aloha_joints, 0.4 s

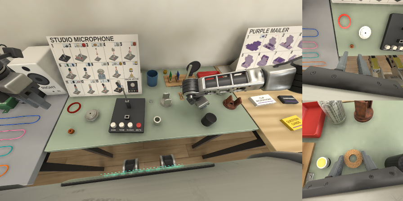R joints 77 47 -112 112 -131 97 -30, 393 -311 16, 16 -59 -79, -97 -26 0, 52. L joints 55 81 -44 125 92 -101 27, 331 340 191, 0 0 -100, -26 -97 0, 28. Torso joints 372. Base. Head -6 55. Camera 112 -8 474, 57 -6 -82, -11 -99 0
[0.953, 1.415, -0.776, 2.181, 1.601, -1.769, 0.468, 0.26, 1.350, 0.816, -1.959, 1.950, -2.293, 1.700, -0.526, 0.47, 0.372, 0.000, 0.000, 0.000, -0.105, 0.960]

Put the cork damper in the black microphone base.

[0.952, 1.416, -0.776, 2.181, 1.601, -1.768, 0.467, 0.26, 1.445, 0.847, -1.911, 2.060, -2.222, 1.791, -0.574, 0.38, 0.372, 0.000, 0.000, 0.000, -0.105, 0.960]
